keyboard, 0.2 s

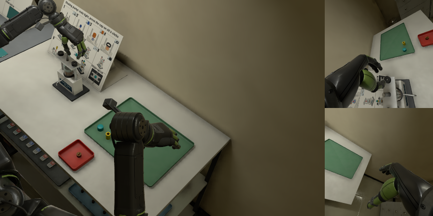R 61 789 558, 0 100 0, 76 0 65, 96, tips 15 -12 123, 21 106 124, 4 106 125, -13 107 122, -28 104 102. L -275 967 1161, 1 100 0, -96 1 28, 31, tips 15 -24 125, 24 -70 126, 6 -70 125, -10 -40 66, -22 -40 59. Base. Camera 2017, 8 74 67, 99 -11 0

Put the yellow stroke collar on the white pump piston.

L> d20 s30 q4 x1
